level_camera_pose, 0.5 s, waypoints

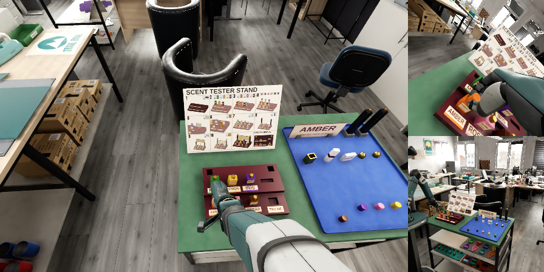R 44 688 237, -3 100 6, -12 -6 99, 11, tips 15 35 123, 22 60 124, 3 61 124. Base. Head 87 53. Camera 777, 0 79 61, 100 0 0
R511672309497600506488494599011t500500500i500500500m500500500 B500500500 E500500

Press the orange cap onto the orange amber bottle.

R511673309497600504490496599000t500503500i500498500m500499500 B499500500 E498500
